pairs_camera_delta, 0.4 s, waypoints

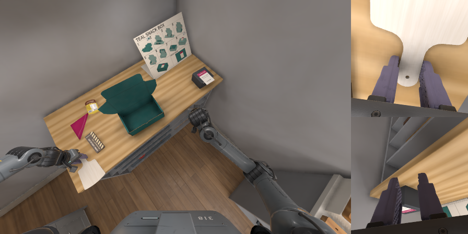R 124 -40 714, 12 -20 97, -99 1 13, 26. L -574 257 719, -1 36 93, -73 64 -25, 31. Base. Head 0 69. Camera 775, 0 -36 -93

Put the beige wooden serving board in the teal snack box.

R: position x=+0 y=+0 z=+0 | L: position x=+0 y=-7 z=-17 grip=-31 | base forward=+0 left=+0 turn_left=+0.0
